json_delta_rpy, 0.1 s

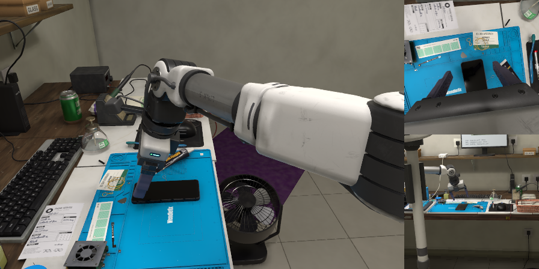R 214 -772 68, 5 -41 -91, -78 -59 22, 93. Camera 601 -378 432, -75 -48 -46, -53 85 -2

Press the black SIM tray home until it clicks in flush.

{"arm": {"position": {"x": 3.0, "y": 2.8, "z": 4.9}, "rotation": {"roll": 0.1, "pitch": 1.0, "yaw": -0.5}}}
